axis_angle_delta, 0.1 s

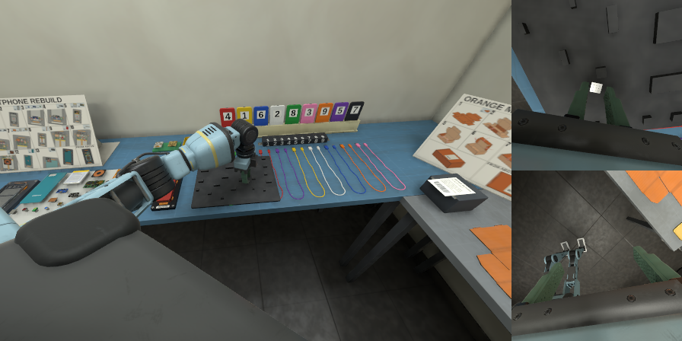R 335 -384 1141, 0 0 -100, 0 -100 0, 110. L 597 325 852, 0 0 -100, 98 21 0, 26. Base. Head 29 43. Camera 154 40 1381, 64 35 -68, 48 -88 0

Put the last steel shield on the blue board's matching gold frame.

left position: 0.0 -0.1 -1.1
base: 0.0 0.0 0.0
